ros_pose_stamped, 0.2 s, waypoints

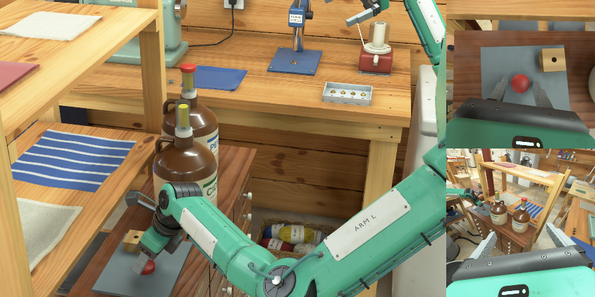R 393 -543 436, 80 48 -36, 59 -76 28, 110. L 719 132 35, 44 -7 -89, -19 -98 -2, 54. Base. Camera 268 1175 928, 22 -85 -48, -97 -25 0
right_pose: {position: {x: 0.3926, y: -0.5429, z: 0.4365}, orientation: {x: -0.752, y: -0.340, z: -0.560, w: 0.066}}
right_gripper: {position: 0.1100}
left_pose: {position: {x: 0.7194, y: 0.1322, z: 0.0347}, orientation: {x: 0.968, y: -0.093, z: 0.231, w: 0.014}}
left_gripper: {position: 0.0540}
base: {forward: 0.0000, left: 0.0000, turn_left: 0.000}

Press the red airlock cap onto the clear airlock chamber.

right_pose: {position: {x: 0.3926, y: -0.5428, z: 0.4365}, orientation: {x: -0.752, y: -0.340, z: -0.561, w: 0.065}}
left_pose: {position: {x: 0.7202, y: 0.1320, z: 0.0268}, orientation: {x: 0.968, y: -0.093, z: 0.232, w: 0.014}}
left_gripper: {position: 0.0525}
base: {forward: 0.0000, left: -0.0001, turn_left: 0.000}
